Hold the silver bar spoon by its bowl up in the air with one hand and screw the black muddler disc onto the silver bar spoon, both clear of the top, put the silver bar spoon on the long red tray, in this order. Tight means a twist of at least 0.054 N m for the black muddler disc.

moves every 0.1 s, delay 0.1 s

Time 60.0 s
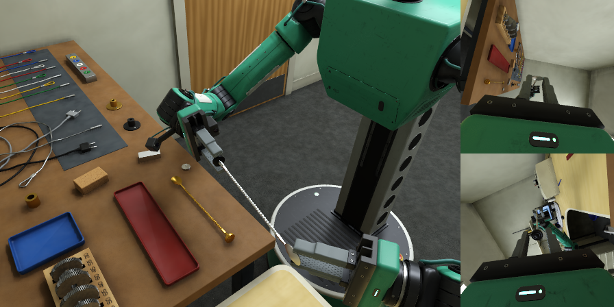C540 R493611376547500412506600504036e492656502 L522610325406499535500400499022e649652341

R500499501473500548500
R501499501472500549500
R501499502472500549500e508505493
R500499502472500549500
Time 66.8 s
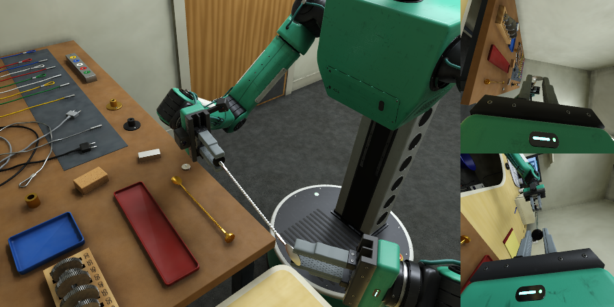C540 R493611376547500412502400501023e500661495 L522610325407499535500400499022e649652341

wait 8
R500499502
hold
hold
R500499502502500496500
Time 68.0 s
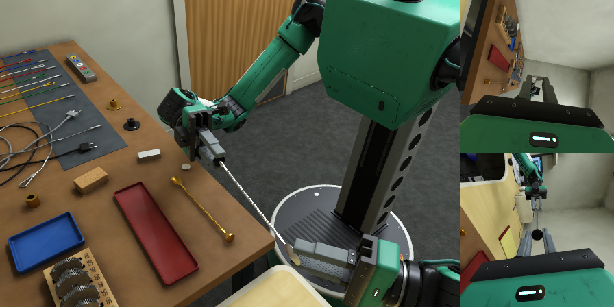C540 R493611376547500412508400504023e500661495 L522610325407499535500400499022e649652341

R500499502506500490500
R500499502514500474500
R500499502522500459500e499499500
R500499502527500452500
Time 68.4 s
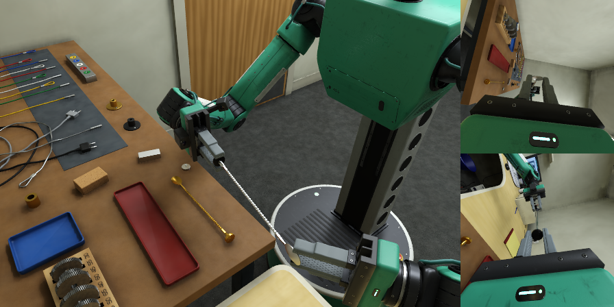C540 R493611376547500412497400498023e499661495 L522610325407499535500400499022e649652341

R500499502527500451500
R500499502527500452500
R500499502527500452500e497498501
R500499502527500451500
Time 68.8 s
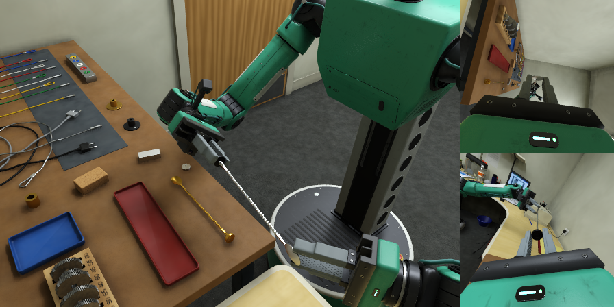C540 R493611376547500412428442462023e498660497 L522610325406500535500400499022e649652341

R500499502528500450500
R500499502527500451500
R500499502527500451500e496497503
R500499502527500451500
